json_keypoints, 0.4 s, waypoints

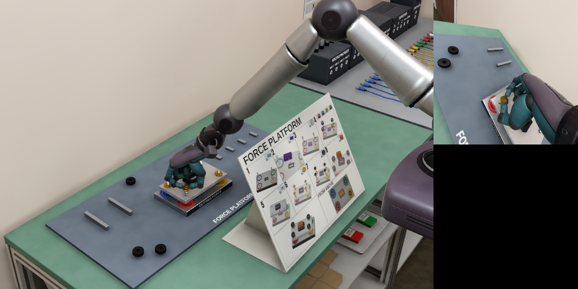R 634 243 70, -5 2 -100, 87 50 -3, 10, tips 17 27 107, 18 60 108, 6 45 63, -10 43 56, -22 42 50. Base. Camera -166 1122 951, 53 -66 -53, -78 -62 1
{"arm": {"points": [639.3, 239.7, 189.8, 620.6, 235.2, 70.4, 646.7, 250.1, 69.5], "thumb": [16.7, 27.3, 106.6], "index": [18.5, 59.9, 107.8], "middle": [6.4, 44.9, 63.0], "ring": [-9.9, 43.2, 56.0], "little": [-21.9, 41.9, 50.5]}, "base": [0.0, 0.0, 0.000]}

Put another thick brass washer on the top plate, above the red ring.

{"arm": {"points": [640.3, 239.4, 178.7, 625.3, 238.3, 59.2, 642.6, 248.3, 58.6], "thumb": [17.0, 29.7, 104.9], "index": [19.4, 54.1, 105.0], "middle": [6.4, 44.9, 62.9], "ring": [-10.2, 42.6, 55.9], "little": [-21.2, 41.2, 50.9]}}
